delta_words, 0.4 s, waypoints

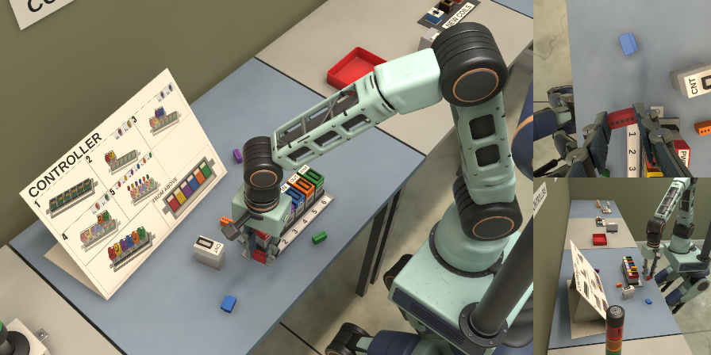R -7 1053 639, -1 100 0, -90 -1 44, 30. Base. Camera 1167, 0 79 62, 100 0 0

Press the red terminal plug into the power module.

R right 3 up 21 away 67 cw 13 close 29
